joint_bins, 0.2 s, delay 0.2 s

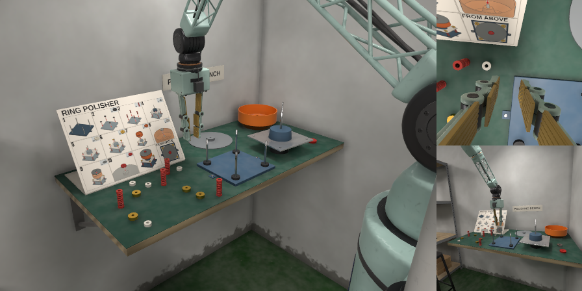R joints 10 53 86 -1 41 -6, 906 -155 144, 0 -1 -100, -5 -100 1, 34. Torso joints 227. Base. Camera -85 608 625, 68 -62 -39, -67 -74 1

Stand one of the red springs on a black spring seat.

120 132 126 128 126 136 49 128 128 128 128
